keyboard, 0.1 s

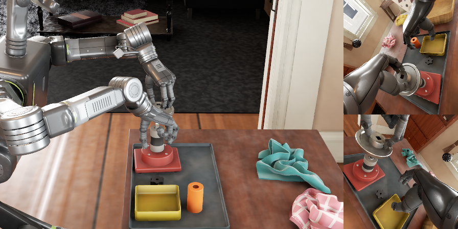R -27 768 1312, 0 100 0, 87 0 49, 62, tips 15 8 124, 24 85 125, 6 85 125, -10 40 66, -22 40 59. L -27 721 1467, 0 100 1, -74 0 68, 32, tips 16 -24 124, 24 -71 126, 6 -71 125, -10 -42 56, -22 -41 51. Base. Camera 945, 1 46 89, 100 -2 0

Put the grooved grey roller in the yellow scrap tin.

R> w1 L> d11 r1 w13 x15
